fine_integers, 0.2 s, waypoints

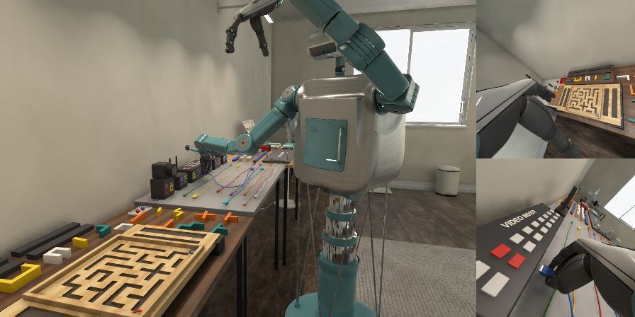R 248 -752 48, 9 -13 -99, -81 -59 1, 11, tips 15 34 124, 22 62 125, 4 59 124. L 559 99 574, 0 0 -100, -100 0 0, 96, tips 15 12 123, 21 -106 124, 4 -106 125. Base. Camera 1066 794 436, -55 -81 -18, -83 56 0
24757,-75177,4804,27238,-13840,2132,1112,1475,3409,12367,2182,6187,12540,388,5854,12427,55888,9897,57381,22197,-22203,-3,9600,1520,1198,12310,2117,-10566,12424,410,-10620,12530,0,0,0

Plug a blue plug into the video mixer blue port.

25222,-75737,4904,27244,-13816,2130,43,1875,4709,11967,2082,4987,12140,388,5754,12427,55881,9901,57381,22197,-22202,-8,9600,1520,1198,12310,2117,-10566,12424,410,-10620,12530,4,2,1
